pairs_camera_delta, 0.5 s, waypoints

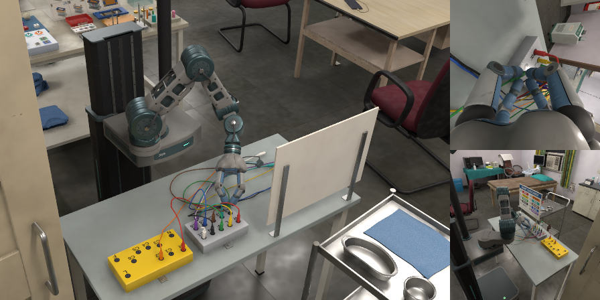R 14 170 1821, -7 97 -23, -71 -21 -68, 15, tips 0 -19 157, 15 0 155, 0 15 155, -17 0 156. Base. Camera 1289, 5 -80 -60

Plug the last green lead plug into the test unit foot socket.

position x=+0 y=+1 z=+1 grip=+12 thumb thumb_x=+0 thumb_y=-4 thumb_z=+1 index index_x=+7 index_y=+0 index_z=+2 middle middle_x=+0 middle_y=+8 middle_z=+2 ring ring_x=-5 ring_y=+0 ring_z=+1 | base forward=+0 left=+0 turn_left=+0.0
